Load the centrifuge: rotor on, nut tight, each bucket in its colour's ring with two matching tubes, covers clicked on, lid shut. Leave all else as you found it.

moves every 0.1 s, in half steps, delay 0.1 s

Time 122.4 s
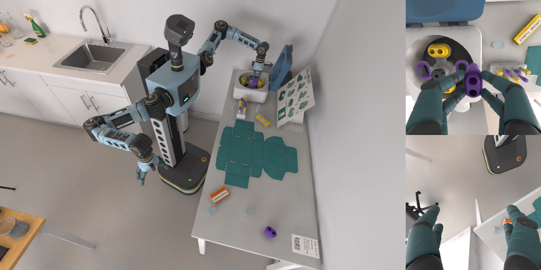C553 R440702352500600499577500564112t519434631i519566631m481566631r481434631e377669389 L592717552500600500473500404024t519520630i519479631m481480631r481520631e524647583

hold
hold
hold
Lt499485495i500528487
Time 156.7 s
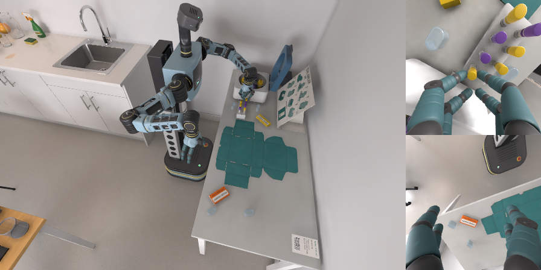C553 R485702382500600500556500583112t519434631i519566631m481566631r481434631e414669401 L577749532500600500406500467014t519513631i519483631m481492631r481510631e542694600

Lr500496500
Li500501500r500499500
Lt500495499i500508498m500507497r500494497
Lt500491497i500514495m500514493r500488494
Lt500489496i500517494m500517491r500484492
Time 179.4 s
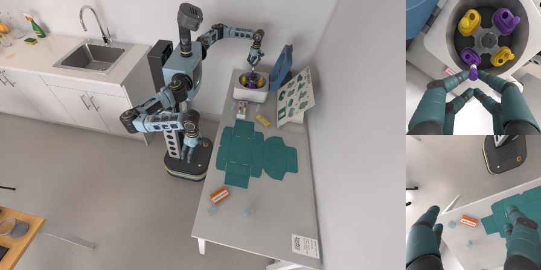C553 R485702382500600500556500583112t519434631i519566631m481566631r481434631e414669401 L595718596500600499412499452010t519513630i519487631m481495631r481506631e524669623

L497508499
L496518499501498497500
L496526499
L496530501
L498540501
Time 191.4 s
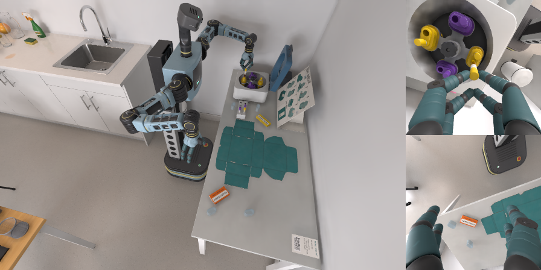C553 R485702382500600500556500583112t519434631i519566631m481566631r481434631e414669401 L580721587499600500401499484010t519514630i519488630m481495630r481506630e515663627

L498550501
L498558501
L498560501
L498552501
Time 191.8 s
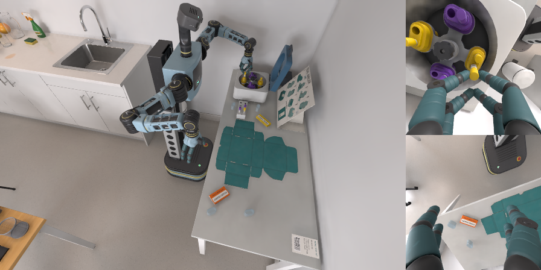C553 R485702382500600500556500583112t519434631i519566631m481566631r481434631e414669401 L580730587499600500401499484010t519514630i519488630m481495630r481506630e516664627

L498540501
hold
L497510499
hold
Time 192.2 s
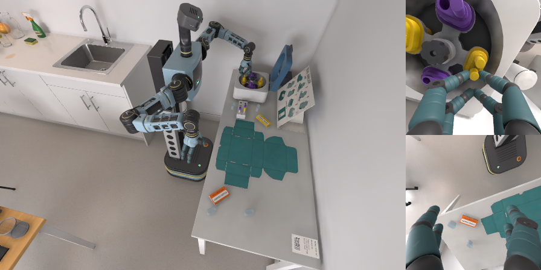C553 R485702382500600500556500583112t519434631i519566631m481566631r481434631e414669401 L580736587499600500401499484010t519514630i519488630m481495630r481506630e517666627

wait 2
Lt500493498i500511496m500511495r500489495
Lt500498499i500504498m500504498r500496498
Lt500501500i500499500m500499500r500501500
Lt500503500i500497500m500497500r500503500
Lt500505500i500495500m500495500r500505500
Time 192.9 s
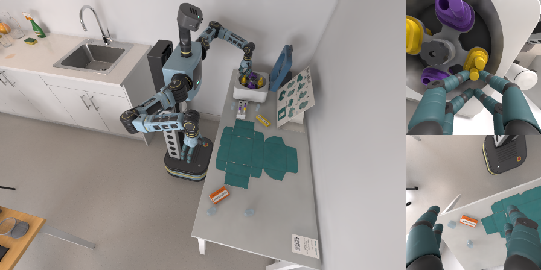C553 R485702382500600500556500583112t519434631i519566631m481566631r481434631e414669401 L580736587499600500401499485012t519515630i519487630m481494631r481507631e517666627

Lt500508500i500492500m500487500r500512500
Lt500505500i500495500
Lt500501500
L498496501m500495500r500504500
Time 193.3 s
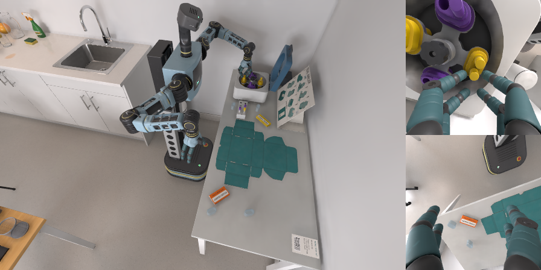C553 R485702382500600500556500583112t519434631i519566631m481566631r481434631e414669401 L580736587499600500401499484025t519522631i519480631m481484631r481516631e517666627

L498480501
L499460498
L497450480
L493452456
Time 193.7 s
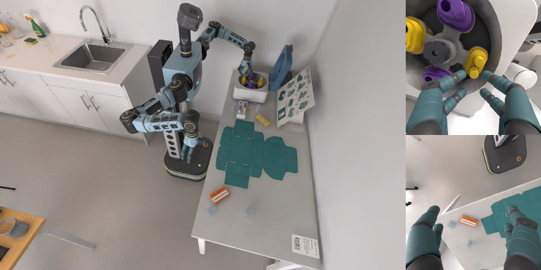C553 R485702382500600500556500583112t519434631i519566631m481566631r481434631e414669400 L580734587499600500401499485025t519521630i519480631m481480631r481520631e516665627

L493468422
L490486396
L489502379
L487512374e569552455
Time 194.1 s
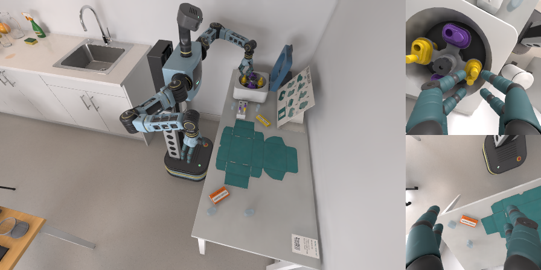C553 R485702382500600500556500583112t519434631i519566631m481566631r481434631e414669401 L579728576499600500401499485025t519521630i519480631m481479631r481520631e521669625

L486520372
L486524372
L485528374
L485530374499500498500
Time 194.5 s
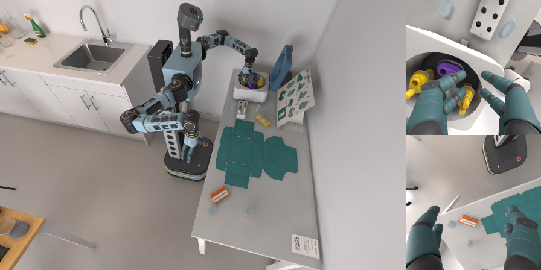C553 R485702382500600500556500583112t519434631i519566631m481566631r481434631e414669400 L577731555499600500401499484025t519521630i519480631m481479631r481520631e533678616

L485532374
L485530376
L487530380
L488528390
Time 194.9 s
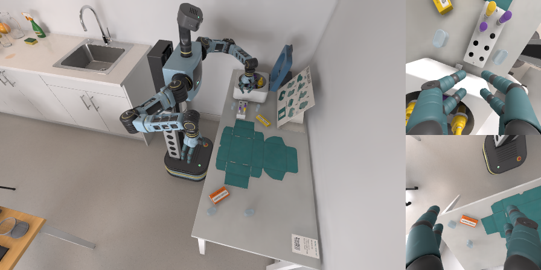C553 R485702382500600500556500583112t519434631i519566631m481566631r481434631e414669401 L575736534499600501401499484025t519521630i519480631m481479631r481520631e543687603

L489524411
L491518436
L494510464
L497504484497500499500
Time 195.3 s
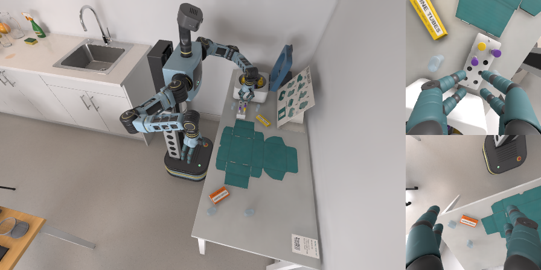C553 R485702381500600500556500583112t519434631i519566631m481566631r481434631e414669401 L574740517499600501401499484025t519521630i519480631m481479631r481520631e549692589

hold
hold
hold
hold
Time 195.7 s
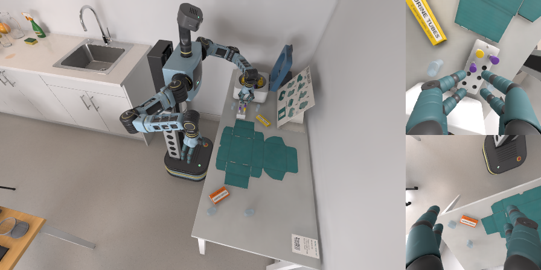C553 R485702382500600500556500583112t519434631i519566631m481566631r481434631e414669401 L573741515500600500401500484025t519521630i519480631m481479631r481520631e550693588

hold
hold
L499500504
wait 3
L497516503
L497534503501500497500
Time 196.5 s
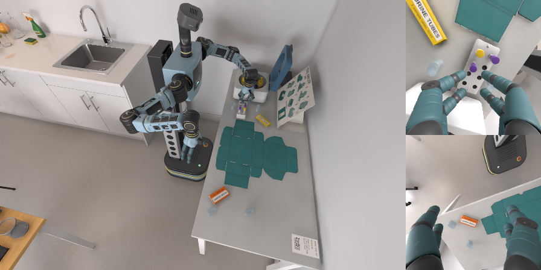C553 R485702382500600500556500583112t519434631i519566631m481566631r481434631e414669401 L574741515500600500401500484025t519521630i519480631m481479631r481520631e550693588

L497546503
L496544501
L498530501
hold
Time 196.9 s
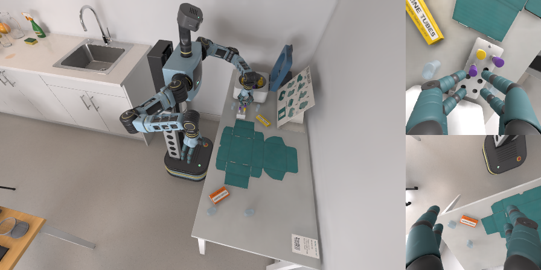C553 R485702382500600500556500583112t519434631i519566631m481566631r481434631e414669401 L573747516500600500401500484025t519521630i519480631m481479631r481520631e549695588

hold
hold
hold
Lt500496500i500504500m500505500r500496500
hold
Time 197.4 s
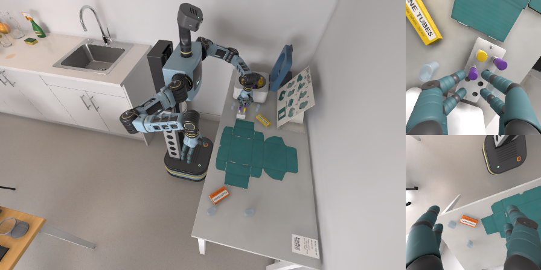C553 R485702382500600500556500583112t519434631i519566631m481566631r481434631e414669401 L573749515501600500401501484024t519521630i519480631m481479631r481520631e548695588

Lm500505500r500496500
Lt500496500i500504500m500505500r500496500
Lm500505500r500496500
Lt500497500i500504500m500505500r500496500
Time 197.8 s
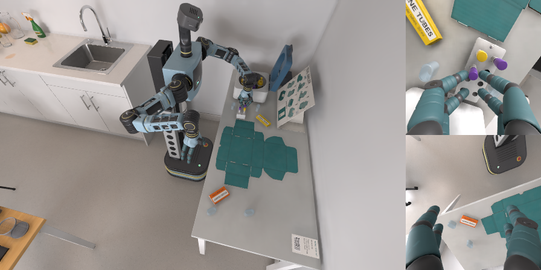C553 R485702382500600500556500583112t519434631i519566631m481566631r481434631e414669401 L573749515501600500401501484015t519516630i519485631m481485631r481515631e548695588

Lt500496500i500504500m500505500r500496500
Lt500501500i500499500m500505500r500496500
Lm500505500r500496500
L499500503t500502500m500505500r500496500
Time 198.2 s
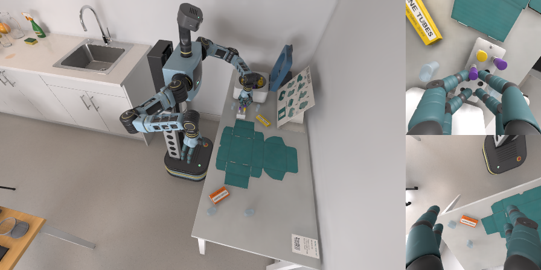C553 R485702382500600500556500583112t519434631i519566631m481566631r481434631e414669401 L573749515501600500401501484014t519515631i519485631m481491631r481511631e548695588

Lm500504500r500496500
Lr500496500
Lt500499500i500502500m500503499r500498499
Lt500494498i500509497m500509496r500492496
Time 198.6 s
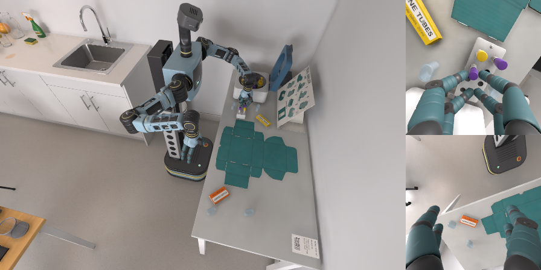C553 R485702382500600500556500583112t519434631i519566631m481566631r481434631e414669401 L573749515501600500401501484015t519516631i519484631m481494632r481508631e548695588

Lt500495500i500504500m500502499r500496499
Lt500499500i500501500m500502499r500498499
Lt500497499i500507498m500508497r500492497
Lt500493496i500514494m500515493r500486493
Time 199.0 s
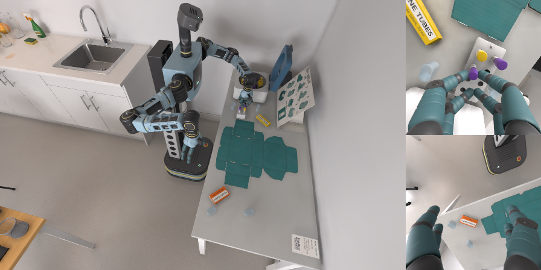C553 R485702382500600500556500583112t519434631i519566631m481566631r481434631e414669401 L573749515501600500401501484013t519514631i519485631m481494631r481508631e548695588

Lt500491496i500516493m500517491r500484492
hold
L499486503t500491497m500516491r500484492
L499466503
L501442508500496500500
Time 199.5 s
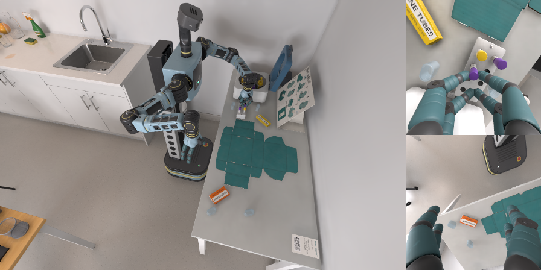C553 R485702382500600500556500583112t519434631i519566631m481566631r481434631e414669401 L573748516501600500401501484010t519514630i519487630m481496631r481507631e548695588

L505424520500488500500
L513410538500478500500
L520398559500466500500
L528394575500460500500
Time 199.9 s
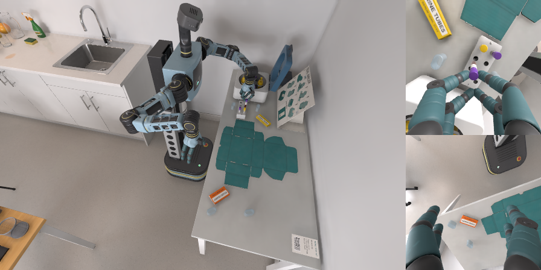C553 R485702381500600500556500583112t519434631i519566631m481566631r481434631e414669401 L575736519501600500403501477010t519514630i519487630m481496631r481507631e549691590

L532396588500454500500e488442559
L536408600501452502500e481438563
L540422611501452502500
L542438619500452500500
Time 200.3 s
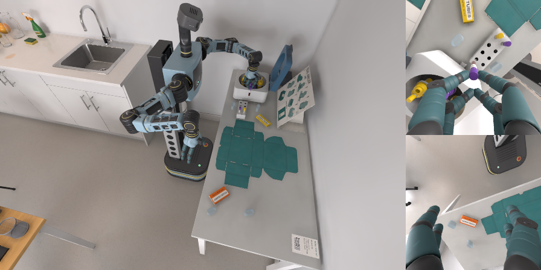C553 R485702382500600500556500583112t519434631i519566631m481566631r481434631e414669401 L580719533501600500412501453010t519514630i519487630m481496631r481507631e548682599

L545452626502452499500
L544472622502456499500
L539494609502462499500
L528518581502472499500
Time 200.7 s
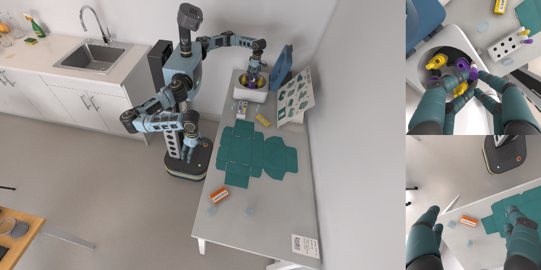C553 R485702382500600500556500583112t519434631i519566631m481566631r481434631e414669401 L588712553501600500428500431010t519514630i519487630m481496631r481507631e541676610

L517538549
L507538521
L500526506
hold
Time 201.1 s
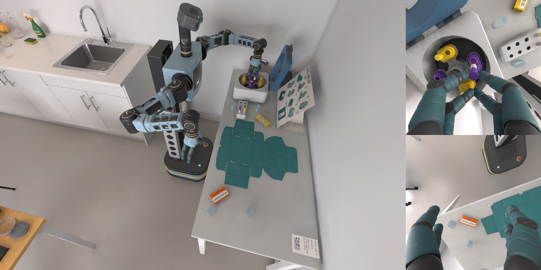C553 R485702382500600500556500583112t519434631i519566631m481566631r481434631e414669401 L591717562500600501434501425010t519514630i519487630m481496631r481507631e537675614

hold
hold
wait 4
L497500499
hold
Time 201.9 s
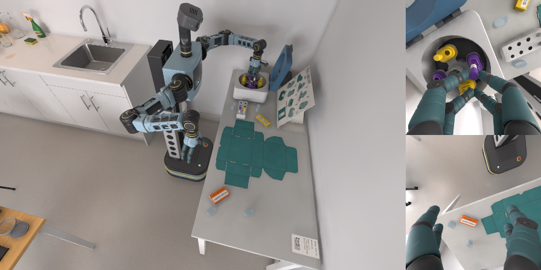C553 R485702382500600500556500583112t519434631i519566631m481566631r481434631e414669401 L591718562501600501434501425010t519514630i519487630m481496631r481507631e537675614

hold
hold
L501510502499498503500
L501520504
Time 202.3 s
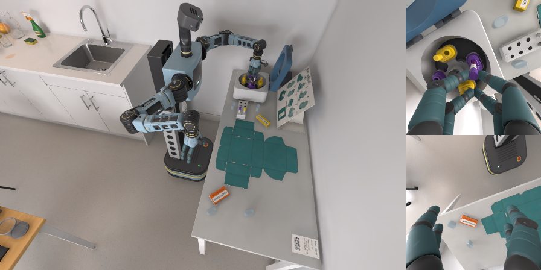C553 R485702382500600500556500583112t519434631i519566631m481566631r481434631e414669401 L591718561501600501434501425010t519514630i519487630m481496631r481507631e537675614

L501528504
L499530503
L499538503
L499548503
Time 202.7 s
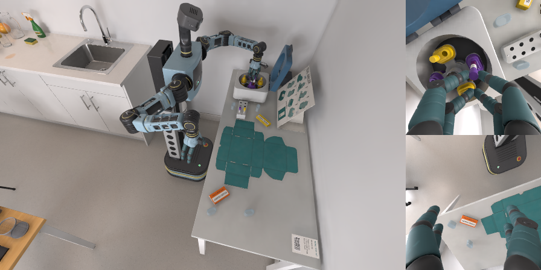C553 R485702382500600500556500583112t519434631i519566631m481566631r481434631e414669401 L591723562499600501435500424010t519514630i519487630m481496631r481507631e537676614

L498558501
L498560501
L498552501
L498538501
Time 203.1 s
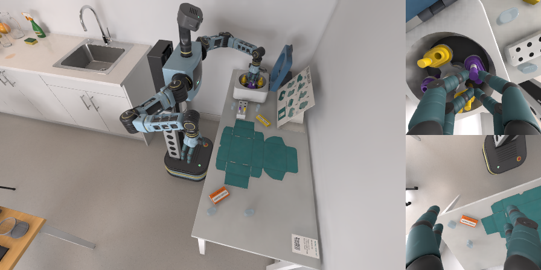C553 R485702382500600500556500583112t519434631i519566631m481566631r481434631e414669401 L591732562499600501435500424010t519514630i519487630m481496631r481507631e536679614

L498524501
L498510501
hold
hold
